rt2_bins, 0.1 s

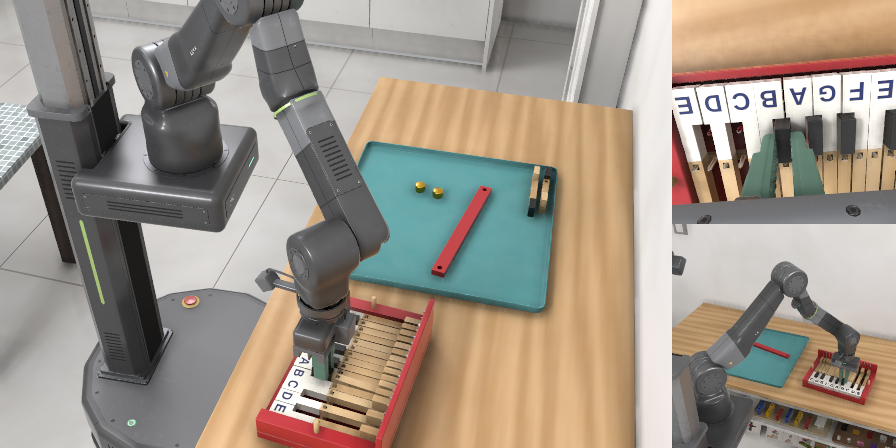R 430 -438 57, 0 0 -100, 15 99 0, 11. Base. Camera 610 -1197 965, -16 76 -63, 98 20 -1

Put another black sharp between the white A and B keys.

0 128 128 127 128 128 128 255 128 128 128
